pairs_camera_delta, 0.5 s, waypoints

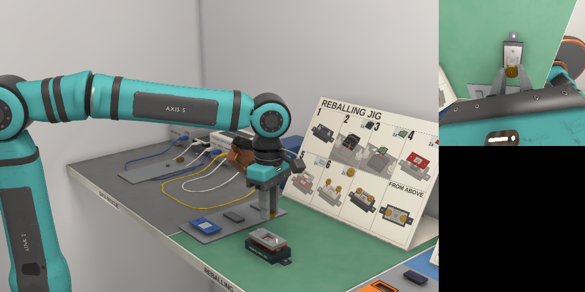R 112 147 1219, 3 94 33, -61 28 -74, 24. Camera 632, -4 -95 -31

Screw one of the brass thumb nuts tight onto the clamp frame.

position x=+16 y=+42 z=-10 rotation rx=-1.2 ry=-15.9 rz=-5.7 grip=-4
